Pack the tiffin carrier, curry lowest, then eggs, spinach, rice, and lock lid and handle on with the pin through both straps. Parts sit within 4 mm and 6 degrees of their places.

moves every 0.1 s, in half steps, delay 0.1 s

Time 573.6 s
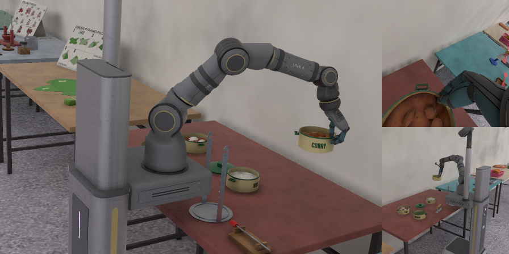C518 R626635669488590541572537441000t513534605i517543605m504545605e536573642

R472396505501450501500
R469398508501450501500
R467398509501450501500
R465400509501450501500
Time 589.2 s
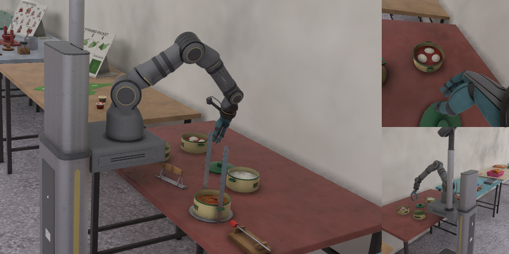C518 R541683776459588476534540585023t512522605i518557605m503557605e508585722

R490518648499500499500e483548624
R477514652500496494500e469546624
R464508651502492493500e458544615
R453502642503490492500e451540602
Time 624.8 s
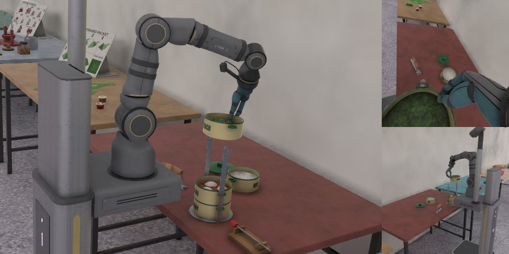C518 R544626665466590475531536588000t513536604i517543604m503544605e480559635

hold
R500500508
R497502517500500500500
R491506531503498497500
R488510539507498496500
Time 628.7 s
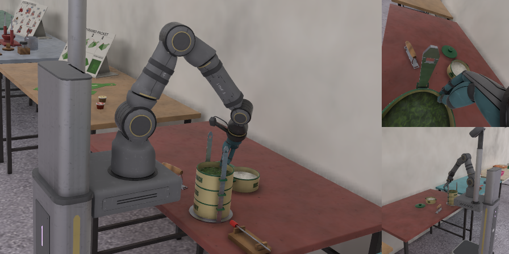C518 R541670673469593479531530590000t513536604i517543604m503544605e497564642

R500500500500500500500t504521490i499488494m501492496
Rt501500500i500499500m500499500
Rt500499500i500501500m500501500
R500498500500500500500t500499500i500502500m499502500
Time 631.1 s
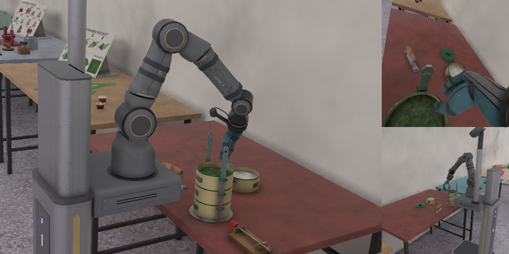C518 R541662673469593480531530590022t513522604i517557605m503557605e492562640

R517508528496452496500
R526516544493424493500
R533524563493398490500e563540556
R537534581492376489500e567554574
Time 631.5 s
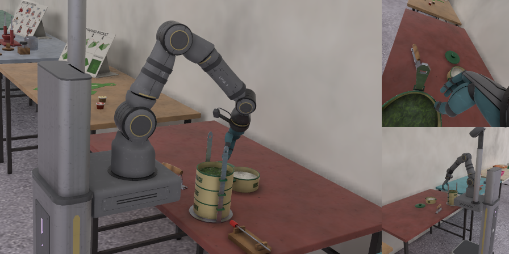C518 R544664678479593470506532595022t513522604i517557605m503557605e499566645

R537546595492360491500e567570591
R531554606490350493500e560586601
R524562611490348496500e547596605
R514564612492352500500e531602604
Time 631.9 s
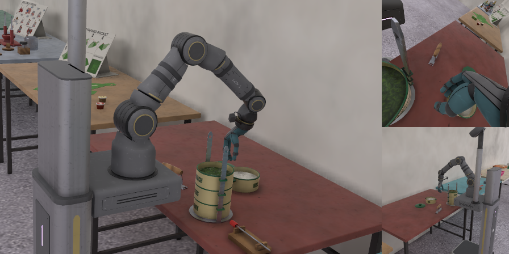C518 R551671693512591461440537571022t513522604i517557605m503557605e510578660

R503562606491362503500e517602595
R495558595493380504500e503594583
R489550578493402504500
R488538556493426504500
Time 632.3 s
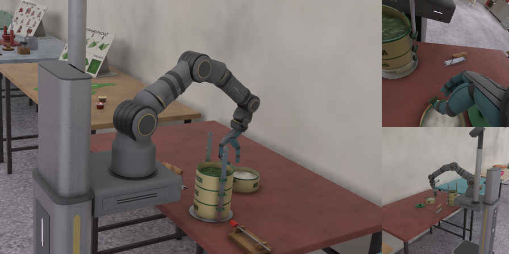C518 R552681710535590475408538508022t513522604i517557605m503557605e512594675

R493524535494452503500
hold
hold
R500500500
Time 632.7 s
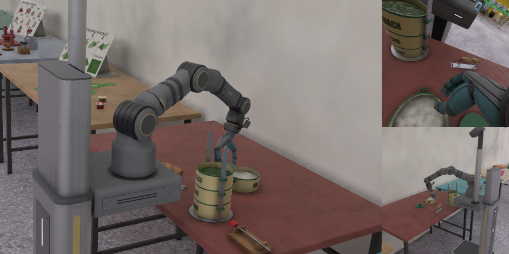C518 R551685716539590483409536482022t513522604i517557605m503557605e511600679

hold
hold
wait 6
R500512500
R500526500
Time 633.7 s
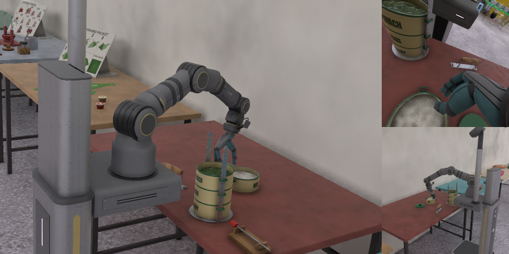C518 R551685716539590483409536482022t513522604i517557605m503557605e511600679

R500542500
R500548500
R500544500503500500500
R500536500
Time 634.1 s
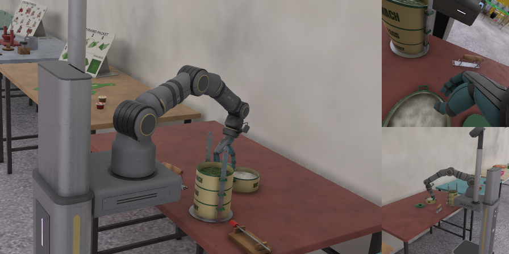C518 R551692717539590483409536482022t513522604i517557605m503557605e512604680

R499522499
hold
R501502499500500500500
R501500499
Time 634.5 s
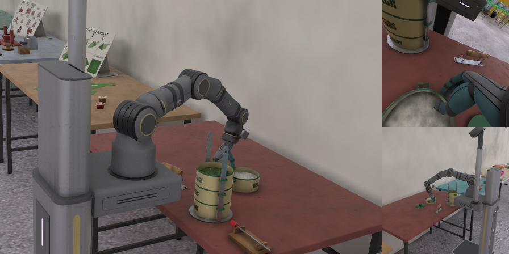C518 R551695717539590484409537482022t513522604i517557605m503557605e512605680

hold
hold
hold
Rt500504500i500494500m500496500
hold
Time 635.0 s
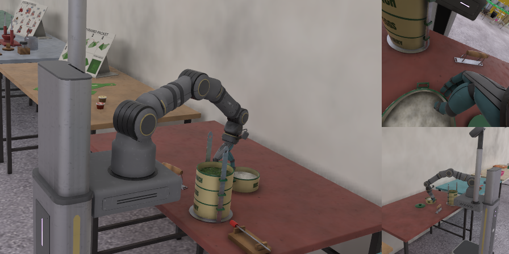C518 R551695717539590484409537482021t513522604i517556606m503556605e512606680

Ri500494499m500495500
Rt500503500i500494499m500495500
Rt500503500i500495500m500495500
Rm500495500
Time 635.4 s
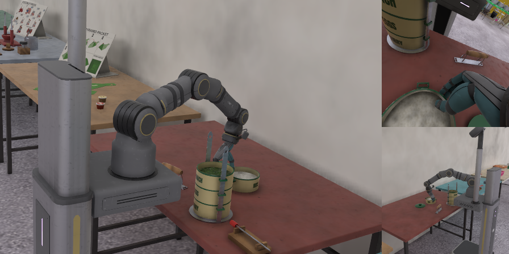C518 R551695717539590484409537482010t513527604i517548605m503550605e512606680

Rt500503500i500496500m500495500
Rt500503500i501500500m500495500
Rt500503501i500501500m500495500
Rt499503501i500501500m501500500
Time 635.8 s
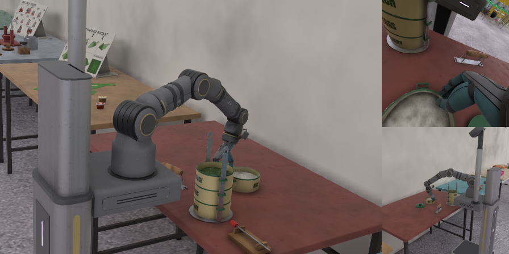C518 R551695717539590484409537482004t513530604i518547605m503545606e512606680

Rt499504500m500501499
Rt500506500
Rt501509497i500494498m500496499
Rt503524489i499484493m501490496
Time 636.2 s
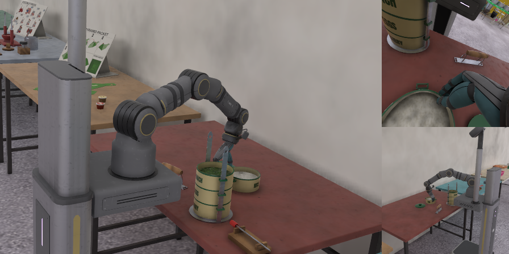C518 R551695717540590484409537482000t513533605i518546605m503546605e512606680

Rt505535477i498476487m501485493
Rt506537474i497477486m501485491
Rt506537474m500484491
hold
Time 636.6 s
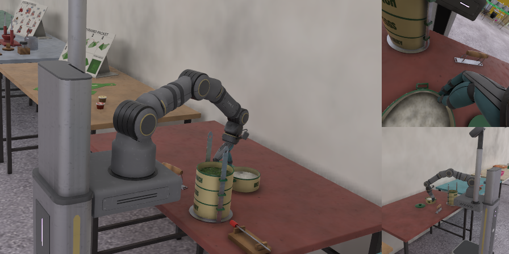C518 R551696717539591483408536482000t512535604i518543604m503544605e513606680

Ri498478486
Rm501484490
hold
hold
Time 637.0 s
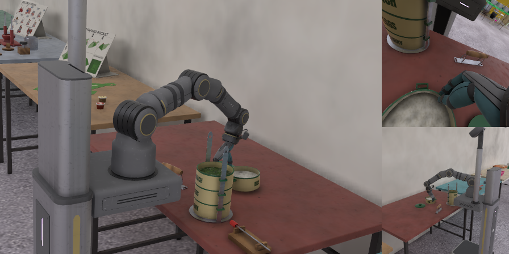C518 R551696717539591483408536482000t512535604i517543604m503544605e513606680

hold
hold
hold
hold
hold
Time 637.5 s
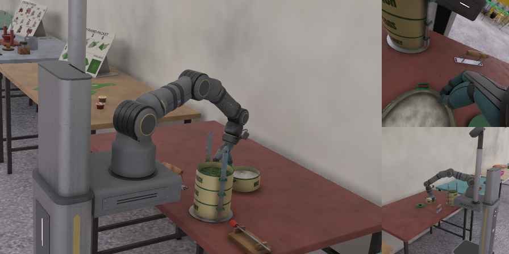C518 R551696717539591483408536482000t512535604i517543604m503544605e513606680

hold
hold
hold
R499496499
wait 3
Rt508536475
R501496499
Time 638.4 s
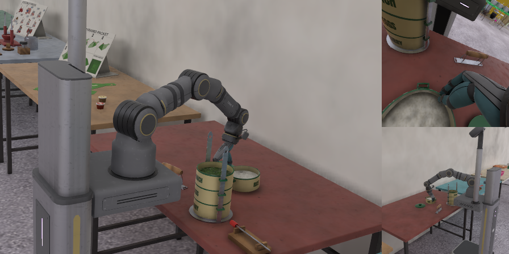C518 R551696717539591483408536482000t512535604i517543604m503544605e513606680

hold
Rt508536475
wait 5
R500488500
R500476500
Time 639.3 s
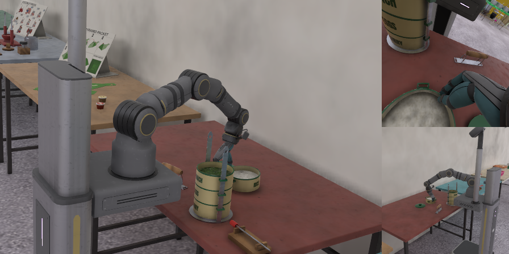C518 R551695717539591483408536482000t513535604i517543604m503544605e513606680

R501458499501504499500
R504440499500508497500
R509424497500518497500
R511412497499528499500
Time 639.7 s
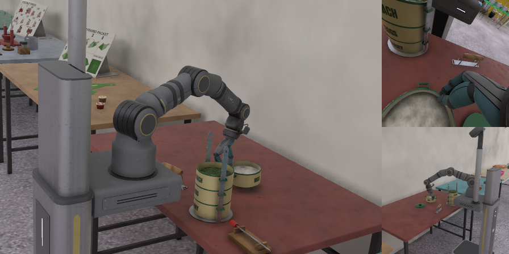C518 R551688716538591482408536486000t513535604i517543604m503544605e512601679

R517408497500538500500
R520408497500544500500
R523410495500548497500
R523408495500550497500
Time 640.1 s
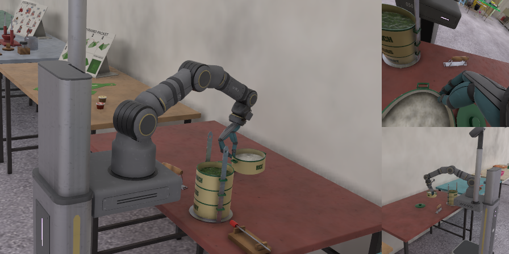C518 R554673716533591474407536507000t513535604i517543604m503544605e513597676

R521410493500550497500
R521410490499550499500
R520412486500550500500
R519410485500550500500
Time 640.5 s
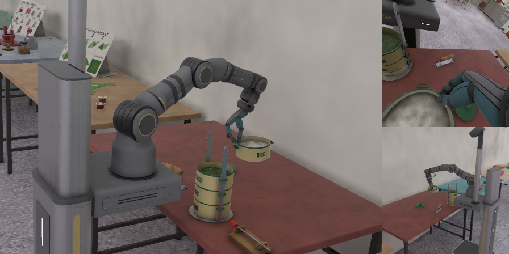C518 R557659714525591465413536532000t513535604i517543604m503544605e514594672

R519410482499550499500
R516412482499550499500
R516412479499550499500
R514414475499550499500
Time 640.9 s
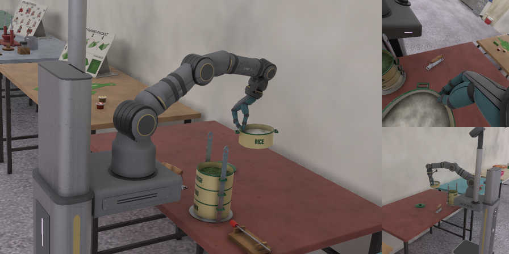C518 R560645712514591460425536556000t513535604i517543604m503543605e514590669

R512414469499548499500
R509418463499548499500
R505420459500548500500
R502426453500550500500e475450469
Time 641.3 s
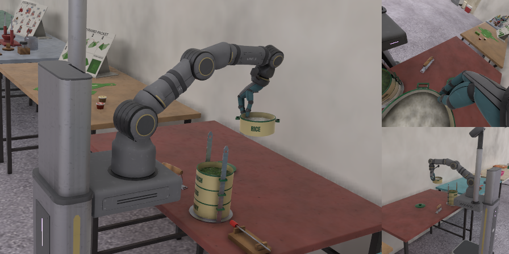C518 R561632706503591458443536574000t513535604i517543604m503543605e513584663

R496432445499550499500
R491440439499550499500
R484450432499548499500
R478462426497548500500
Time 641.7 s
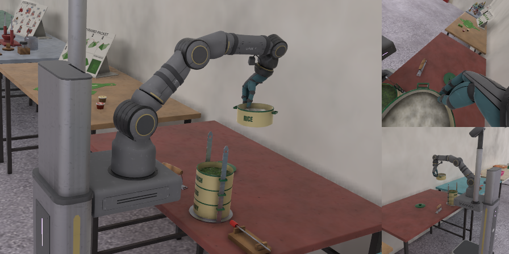C518 R559622697491591459466536587000t513535604i517543604m503543605e507574657

R473476421497548500500
R468488419497550500500
R464498420500550500500
R463506422500550500500
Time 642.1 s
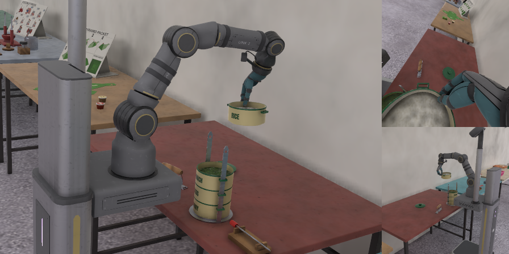C518 R554620684480591463491536593000t513535604i517543604m503543605e497565648

R460514425499550501500
R460518425497548500500
R461520432497546500500
R464520437497540500500
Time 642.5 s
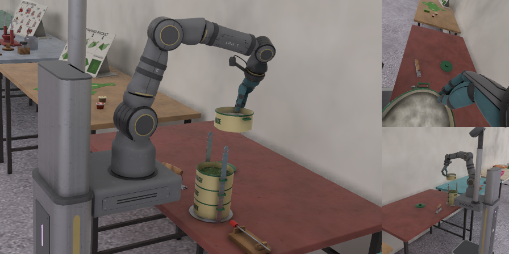C518 R547623673471591470517536592000t513535604i517543604m503543605e486560639

R471516453499532501500
R481512469499522501500
R490506482
R497502491499506501500
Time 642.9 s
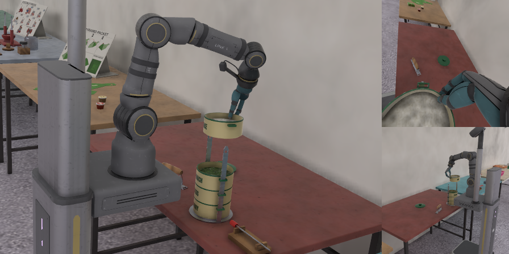C518 R543625666467591475530536588000t513535604i517543604m503543605e480558635

hold
hold
hold
hold
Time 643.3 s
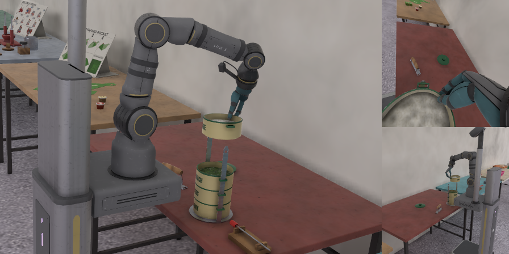C518 R543626666466591475531536588000t513535604i517543604m503543605e479558634

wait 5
R498502510500498503500
R496506521503496503500
R491514537508494503500
R488526542510494502500
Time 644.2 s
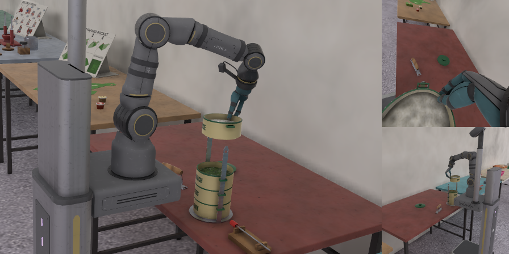C518 R543626668466591476530535589000t513535604i517543604m503543605e480558635

R491544534508494503500
R496560521
R498560510
R500550503500500500500
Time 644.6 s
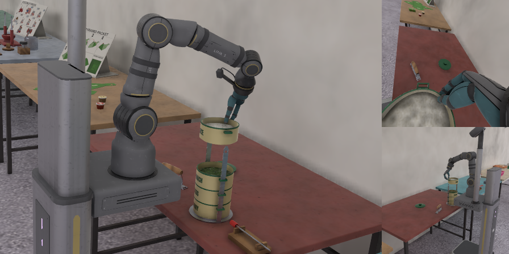C518 R541634673466592479527531591000t513535604i517543604m503543605e483559637

R500530500
R501514499
hold
hold
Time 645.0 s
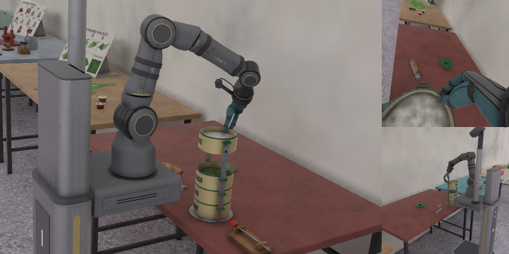C518 R541639674466592480527530591000t513535604i517543604m503543605e484559638

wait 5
R500500500
R500502500
R500508500500500500500
R501516501
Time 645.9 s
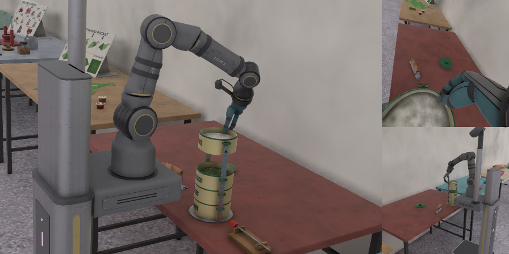C518 R541640674466592480527530591000t513535604i517543604m503543605e484559638

R503528500
R501540499
R501556499
R501566499
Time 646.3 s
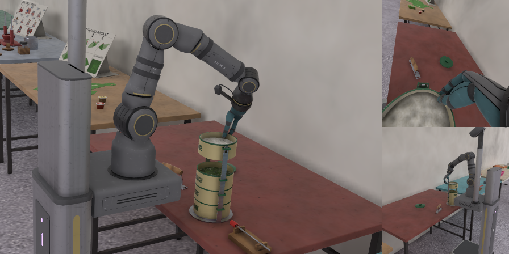C518 R541646674466592480527530592000t513535604i517543604m503543605e486560639

R500564500
R501552499
R501534499
R501520499
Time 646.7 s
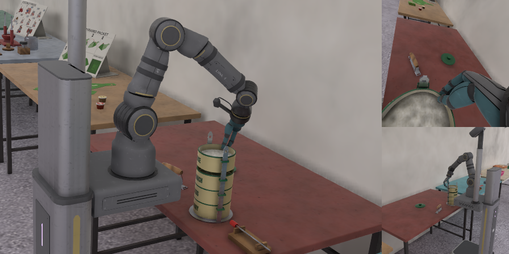C518 R541656674466592480527530592000t513535604i517543604m503543605e490561642

R500510500
hold
hold
hold
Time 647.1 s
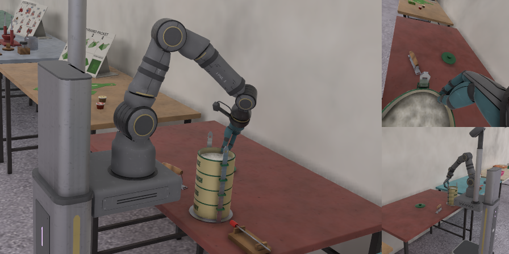C518 R541657674466592480527530592000t513535604i517543604m503543605e491562642

R501498501500500500500t504520490i499488494m501492496
Rt501500500i500499500m500499500
Rt500499500i499501500m500501500
R501496499t499499500i497502500m500503500
Rt500500499i499502499m500504500
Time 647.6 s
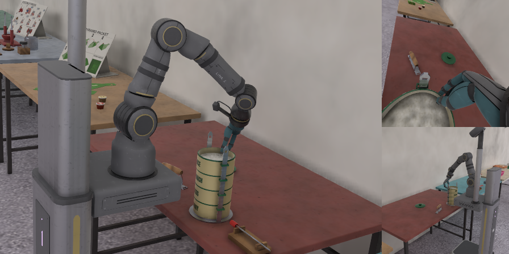C518 R541657674466592480527529592000t513532605i518544605m503544605e491561642

Rt500499499i500503500m500504500
Rt500492499i500510500m500509500
Rt499485500i500516501m500513501
R501490501t500482501i500519501m500517501
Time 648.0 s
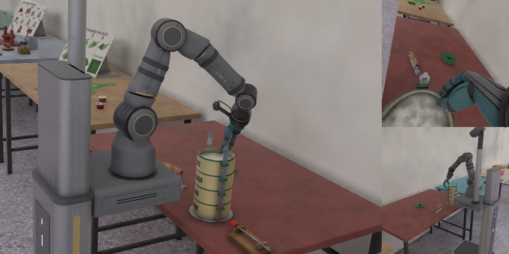C518 R541657674466592480527530592015t513526604i518553604m503553605e491561642

R503478503501502501500t500483501i500517501m501517501
R507458513501506501500i500510500
R512440524504514504500
R521428544506524506500
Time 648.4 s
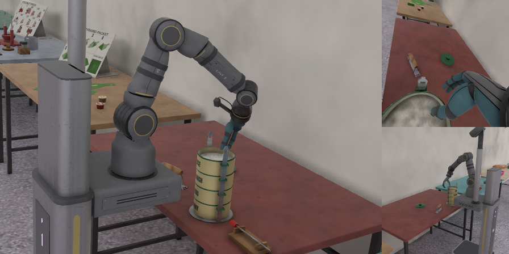C518 R542651675465592482529529591047t513510605i518569605m503569606e489561641

R526422561510534507500
R532424575511540509500
R533426585514544509500
R534430589515546510500
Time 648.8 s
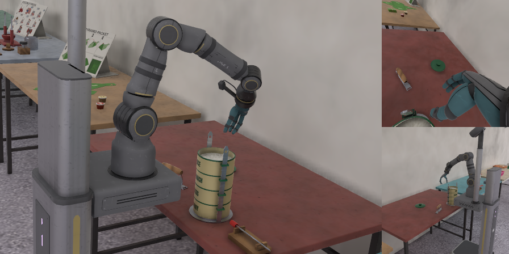C518 R546639687459591495546526585048t513509605i518570605m504570606e488561641

R533436594515546510500
R532440598515548507500
R529446601517548506500
R526452604517548506500
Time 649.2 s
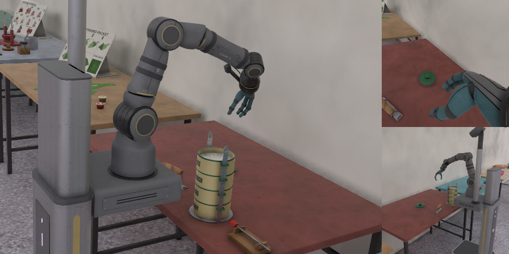C518 R551629703456589514566522572048t513509605i518570605m504570606e489561644

R523462606518546504500
R517476606517546503500
R512492606517544500500
R505514602517544500500
